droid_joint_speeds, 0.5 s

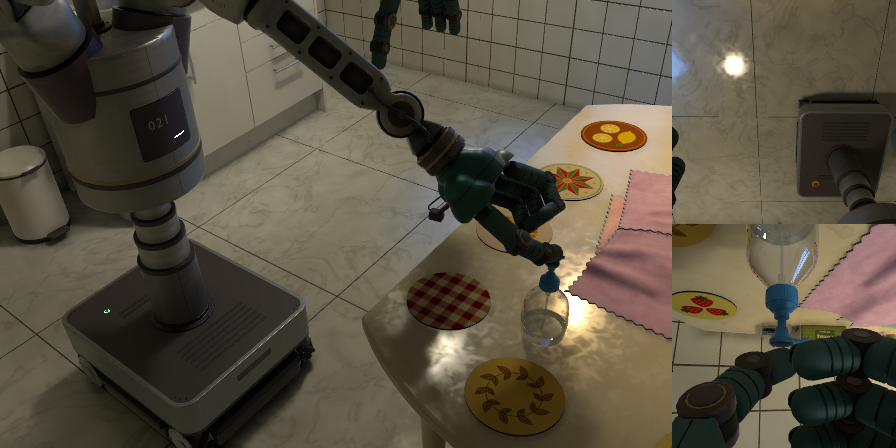R joints -16 83 -15 49 -41 3 -52, 1123 89 205, 75 20 -63, -25 97 0, 0, tips 0 -1 233, 37 18 174, 0 17 173, -37 18 174. L joints 5 25 -6 101 -22 53 93, 652 361 403, 0 0 -100, 0 -100 0, 202, tips 0 120 232, 37 -117 234, 0 -117 234, -37 -117 234. Torso joints 225. Camera 1475 -813 959, -55 59 -59, 77 64 -9

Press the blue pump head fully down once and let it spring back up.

[-0.14, -0.28, -0.11, 0.36, 0.03, -0.06, 0.07, 1.00, 0.000, 0.008, -0.005, 0.000, 0.000, 0.000, 0.000, 0.000, 0.000, 0.000, 0.000, 0.000, 0.00, -0.01, 0.00, 0.01, 0.00, 0.00, 0.00, 0.00, 0.000, 0.000, 0.000, 0.000, 0.000, 0.000, 0.000, 0.000, 0.000, 0.000, 0.000, 0.000, 0.001]
